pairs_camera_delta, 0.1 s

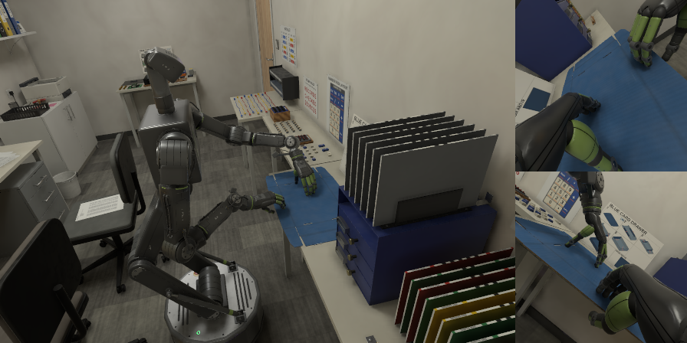R 84 162 1348, 57 58 58, 73 -68 -4, 32, tips 15 23 125, 21 70 125, 4 70 125, -12 70 122, -28 72 110. L 214 78 1447, 13 87 48, -36 -41 84, 96, tips 15 13 123, 21 -106 124, 5 -105 125, -13 -107 122, -28 -103 103. Base. Camera 834, -10 -86 -50

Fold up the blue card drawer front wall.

R: position x=+15 y=-3 z=+1 rotation rx=+0.0 ry=-0.1 rz=+0.1 thumb thumb_x=+0 thumb_y=+0 thumb_z=+0 index index_x=+0 index_y=+0 index_z=+0 middle middle_x=+0 middle_y=+0 middle_z=+0 little little_x=+0 little_y=+0 little_z=+0 | L: position x=-2 y=+13 z=+10 rotation rx=+1.2 ry=-1.0 rz=+0.8 thumb thumb_x=+0 thumb_y=-3 thumb_z=+0 index index_x=+0 index_y=+0 index_z=+0 middle middle_x=-3 middle_y=-3 middle_z=+1 ring ring_x=+0 ring_y=+0 ring_z=+0 little little_x=+0 little_y=-2 little_z=-1 | base forward=+0 left=+0 turn_left=+0.0
